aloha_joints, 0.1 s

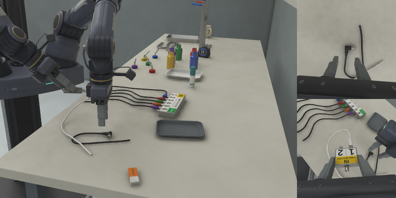R joints -15 38 0 111 56 21 43, 466 36 125, 21 66 -72, 95 3 30, 54. L joints -3 63 18 62 140 -67 86, 609 89 58, 0 0 -100, 81 -58 0, 39. Torso joints 508. Camera 1427 -300 483, -77 52 -37, 56 83 2
[-0.054, 1.108, 0.314, 1.075, 2.451, -1.165, 1.499, 0.36, -0.262, 0.670, -0.001, 1.938, 0.983, 0.374, 0.748, 0.49, 0.508]

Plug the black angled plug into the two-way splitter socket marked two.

[-0.042, 1.136, 0.310, 1.083, 2.439, -1.127, 1.495, 0.18, -0.261, 0.669, 0.000, 1.938, 0.984, 0.374, 0.746, 0.40, 0.508]
